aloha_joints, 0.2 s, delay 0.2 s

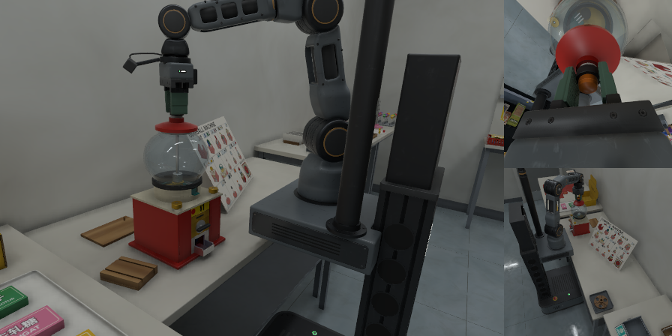R joints -43 6 99 0 75 161, 352 274 367, -1 0 -100, 88 -47 0, 31. Torso joints 475. Base. Camera -221 855 464, 50 -82 -29, -85 -53 5
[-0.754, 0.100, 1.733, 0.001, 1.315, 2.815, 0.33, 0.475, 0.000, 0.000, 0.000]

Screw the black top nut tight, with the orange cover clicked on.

[-0.753, 0.100, 1.730, 0.002, 1.318, 2.830, 0.51, 0.475, 0.000, 0.000, 0.001]
